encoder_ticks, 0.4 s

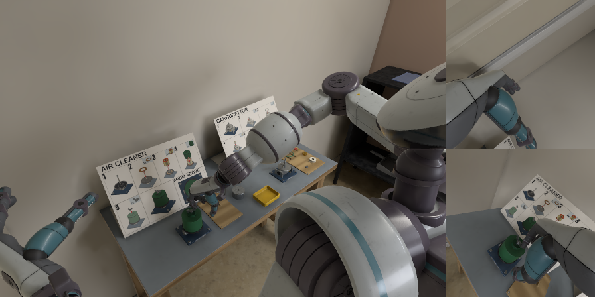R joints 109 6 -113 108 49 -53 79, 533 275 130, 0 0 -100, 73 69 0, 35, tips 22 22 153, 21 100 155, 9 55 93. L joints -4 28 91 141 75 -65 82, 274 625 562, 95 -31 6, -30 -95 -11, 119, tips 21 13 152, 30 -130 154, 6 -130 154. Torso joints 538. Base. Camera -160 453 914, 76 -29 -58, -36 -93 -1
3291,2112,765,3274,2603,1449,2943,35,22,22,153,21,100,155,9,55,93,2003,2372,3084,3655,2897,1314,2986,119,21,13,152,30,-130,154,6,-130,154,538,0,0,2048

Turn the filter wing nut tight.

3286,2079,775,3274,2600,1420,2966,31,22,22,153,21,92,155,9,54,92,2003,2373,3085,3655,2898,1314,2987,119,21,13,152,30,-130,154,6,-130,154,538,0,0,2048
